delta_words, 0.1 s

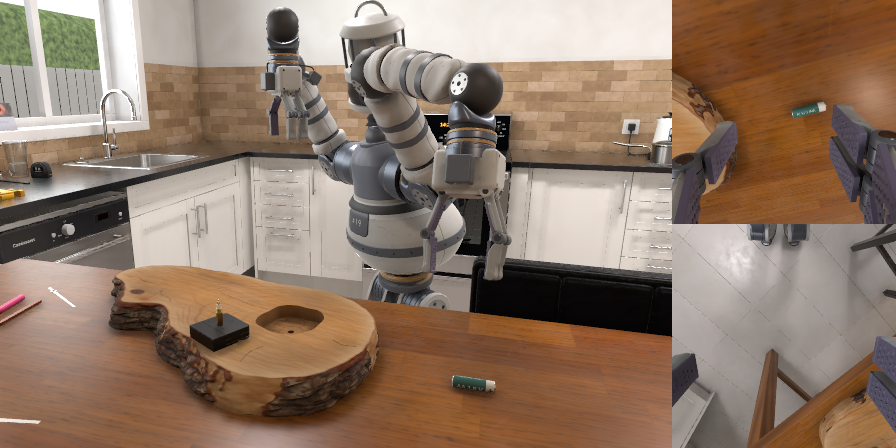R -111 92 1109, 0 100 0, 47 0 -88, 120. L 162 214 617, -10 95 -30, 85 -7 -52, 72. Camera 344, 0 25 97, 100 0 0

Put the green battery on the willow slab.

R right 0 tipaway 0 L right 8 down 37 near 34 tipnear 4 ccw 6 tipleft 3
